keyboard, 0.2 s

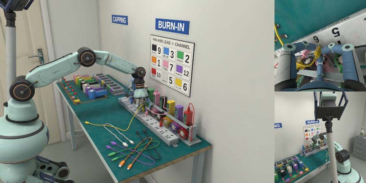R 31 642 1280, 10 95 -30, 50 21 84, 18, tips 0 -21 132, 9 5 125, -18 9 132. Base. Camera 683, 0 37 93, 100 1 0

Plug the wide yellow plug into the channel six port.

> d3 r14 s4 i8 e1 j3 x3 thumb 0 6 0 index 3 2 7 middle 5 -1 0
